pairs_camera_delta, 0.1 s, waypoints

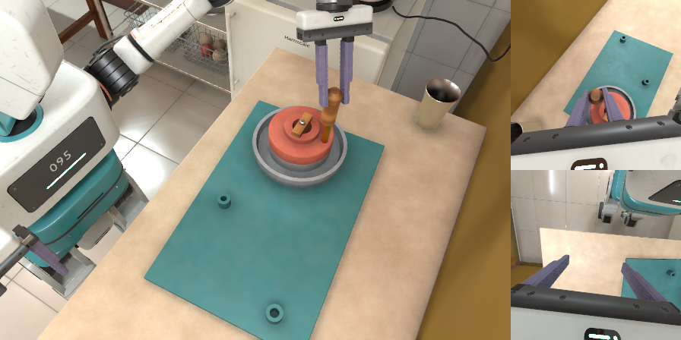R -347 203 600, 0 54 84, 55 -70 45, 128. L 155 -141 794, 9 89 46, -98 16 -12, 32. Camera 1837, 0 -54 -84

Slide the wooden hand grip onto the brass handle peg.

R: position x=+0 y=+0 z=+0 | L: position x=+6 y=-2 z=+8 rotation rx=-0.1 ry=+0.3 rz=-0.6 grip=-8
